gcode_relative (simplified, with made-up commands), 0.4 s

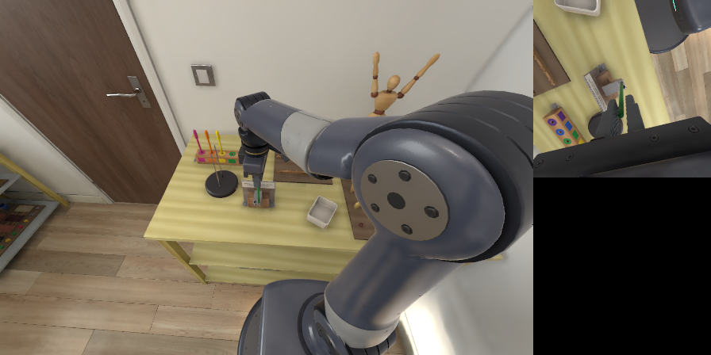R 385 210 209, -1 0 -100, -100 9 1, 14. Base. Head 4 50. Camera 17 159 662, 64 4 -76, 7 -100 0

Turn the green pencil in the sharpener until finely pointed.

G91 G1 X-0.9 Y0.6 Z0.3 A-0.1 B0.0 C51.9 S14.2
